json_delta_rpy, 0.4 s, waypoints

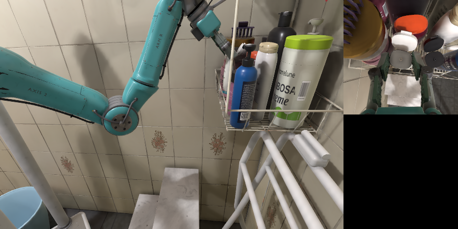R 954 -280 1144, 52 -39 -76, -60 -80 0, 40. Camera 470 -626 1259, 51 71 -49, 79 -61 -6

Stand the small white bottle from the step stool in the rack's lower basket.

{"arm": {"position": {"x": 3.1, "y": -1.7, "z": -39.9}, "rotation": {"roll": 1.1, "pitch": 1.5, "yaw": 0.2}, "grip": 0.29}}
